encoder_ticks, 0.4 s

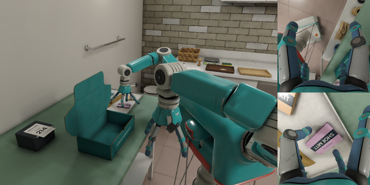R joints 107 114 -110 116 101 -75 -44, 348 -514 28, 0 0 -100, 45 89 0, 69, tips 0 -41 123, 92 0 112, 0 41 123, -92 0 112. L joints 134 68 -89 117 -50 88 104, 350 170 225, 1 0 -100, 87 50 1, 126, tips 0 73 123, 73 0 123, 0 -73 123, -73 0 123. Torso joints 270. Base. Camera 558 637 605, -23 -89 -40, -97 25 2
3261,3343,800,3370,3193,1190,1546,69,0,-41,123,92,0,112,0,41,123,-92,0,112,3574,2823,1038,3381,1476,3055,3229,126,0,73,123,73,0,123,0,-73,123,-73,0,123,270,0,0,2048

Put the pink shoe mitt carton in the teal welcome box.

3246,3336,790,3371,3186,1214,1548,70,0,-41,123,96,0,108,0,42,123,-97,0,107,3574,2823,1038,3381,1476,3055,3229,126,0,73,123,73,0,123,0,-73,123,-73,0,123,270,0,0,2048
